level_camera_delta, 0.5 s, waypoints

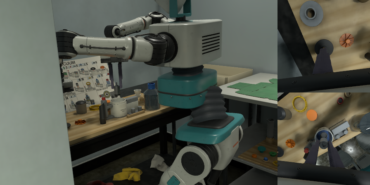R -126 339 1439, 0 100 0, 100 0 2, 28. L -373 440 1297, 0 100 0, 86 0 51, 0. Base. Camera 512, -1 25 97, 100 6 0

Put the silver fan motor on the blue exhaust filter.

R501530501500500500490 L500501501500500501538 B500500500
